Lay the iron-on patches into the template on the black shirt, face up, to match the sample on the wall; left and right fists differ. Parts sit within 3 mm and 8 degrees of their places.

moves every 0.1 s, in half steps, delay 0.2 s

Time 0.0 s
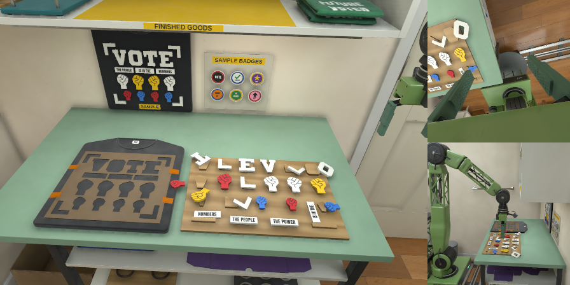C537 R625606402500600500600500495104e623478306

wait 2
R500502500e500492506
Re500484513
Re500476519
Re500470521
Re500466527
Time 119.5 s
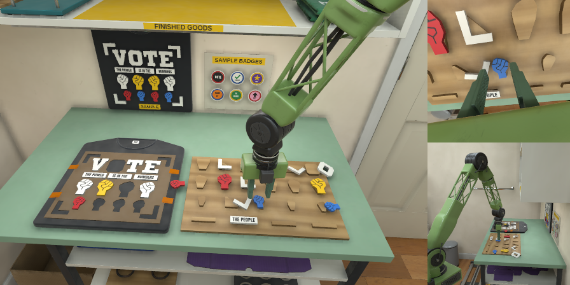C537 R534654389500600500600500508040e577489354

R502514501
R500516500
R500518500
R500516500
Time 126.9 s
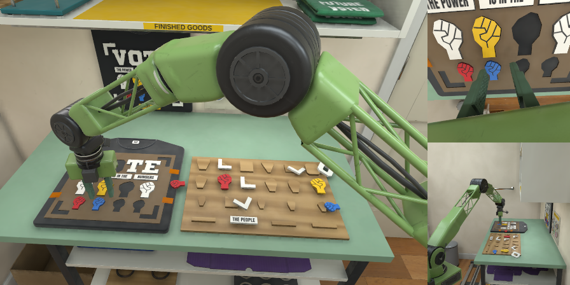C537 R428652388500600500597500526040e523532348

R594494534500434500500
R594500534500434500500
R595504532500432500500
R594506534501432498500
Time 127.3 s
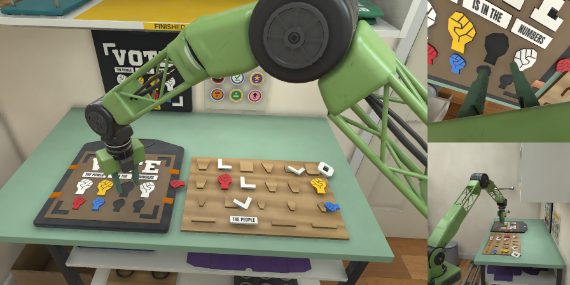C537 R447650394499600500573501568040e534521352

R583510530501434498500
R572514525500436500500
R555516517500440500500
R539514514501448498500
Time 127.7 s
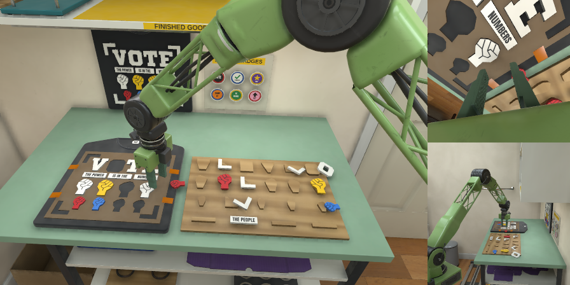C537 R464652400499600500537500593040e542515355

R522510509501462498500
R513506504500476500500
R506504502500488500500
hold
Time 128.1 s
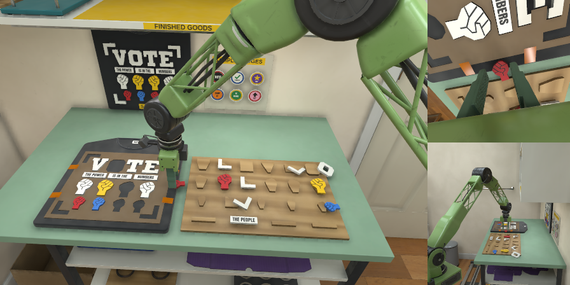C537 R473655403500600500500500600040e545514358

hold
hold
R500506500
R500512500
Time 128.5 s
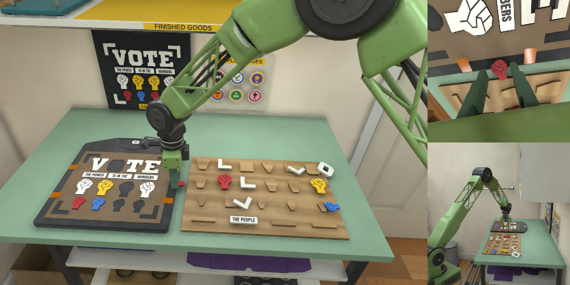C537 R474655404500600500495500600040e546514358

R500516500
R500514500
R500512500
R500508500
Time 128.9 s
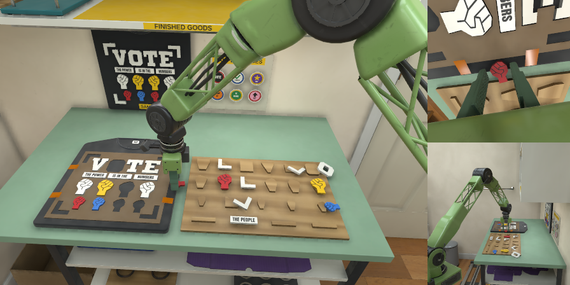C537 R474658404500600500495500600040e545515359

R500504500
R500502500502498501490
hold
R500500500500500500500
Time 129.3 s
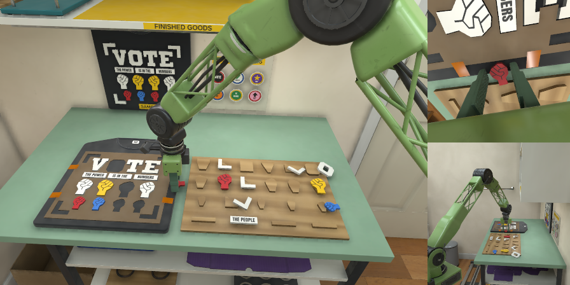C537 R474659404500600500494500600038e544515359

hold
R500498500
R500488500
R500480500
